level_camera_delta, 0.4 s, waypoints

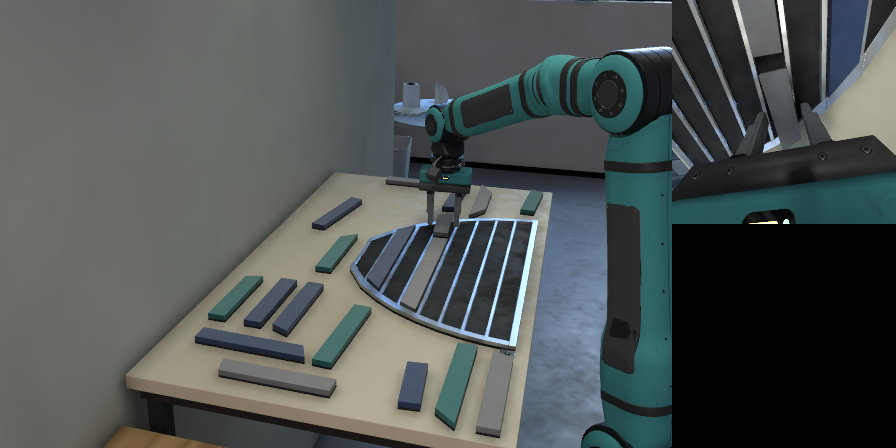R 240 616 1565, 0 100 1, -97 0 23, 46. Camera 1449, 0 37 93, 100 1 0

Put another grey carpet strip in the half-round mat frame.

R500501500501500500460
